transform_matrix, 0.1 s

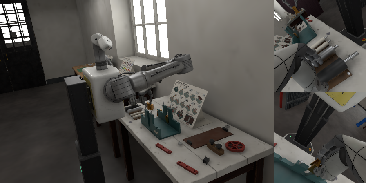R 372 130 226, 14 -1 -99, -99 3 -14, 15, tips 16 33 134, 25 66 136, 6 62 134, -12 66 132. L 412 608 65, 0 -1 -100, 3 100 -1, 53, tips 13 -16 134, 25 -85 135, 7 -86 135, -12 -86 131. Base. Camera -208 -1206 794, 34 89 -31, 92 -39 -11
right matrix: -0.035 -0.990 0.138 0.372 -0.999 0.034 -0.007 0.130 0.002 -0.138 -0.990 0.226; gripper: 0.015; thumb: 0.016 0.033 0.134; index: 0.025 0.066 0.136; middle: 0.006 0.062 0.134; ring: -0.012 0.066 0.132
left matrix: -1.000 0.030 0.002 0.412 0.030 1.000 -0.006 0.608 -0.002 -0.006 -1.000 0.065; gripper: 0.053; thumb: 0.013 -0.016 0.134; index: 0.025 -0.085 0.135; middle: 0.007 -0.086 0.135; ring: -0.012 -0.086 0.131
base: 0.000 0.000 0.000

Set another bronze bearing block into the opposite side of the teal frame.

right matrix: 0.000 -0.990 0.143 0.367 -1.000 0.001 0.003 0.133 -0.003 -0.143 -0.990 0.213; gripper: 0.000; thumb: 0.015 0.050 0.129; index: 0.024 0.055 0.132; ring: -0.011 0.062 0.130
left matrix: -1.000 0.030 0.001 0.413 0.030 1.000 -0.006 0.607 -0.002 -0.006 -1.000 0.066; middle: 0.007 -0.085 0.135
